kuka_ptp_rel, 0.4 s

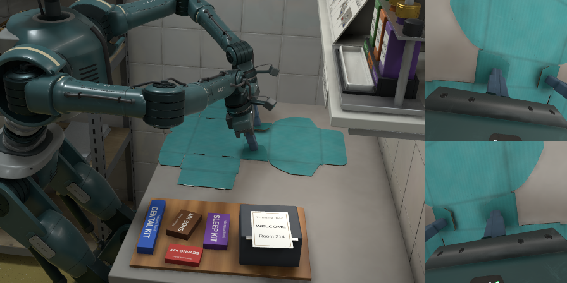R joints 91 9 -100 81 77 -65 75, 536 47 823, 31 17 -93, 5 -99 -16, 0. L joints 104 46 -118 99 88 -52 53, 535 196 823, 31 -18 -93, -5 -98 17, 0. Torso joints 290. Base. Camera 587 -1294 1555, -11 87 -48, 99 13 2

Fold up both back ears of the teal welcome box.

R: PTP_REL {A1 2.98, A2 1.20, A3 1.74, A4 2.04, A5 2.61, A6 -3.13, A7 -0.14}
R: GRIP(0.2)
L: PTP_REL {A1 4.07, A2 1.05, A3 0.49, A4 1.36, A5 3.36, A6 -3.75, A7 -1.06}
SET_torso({t1 2.6})
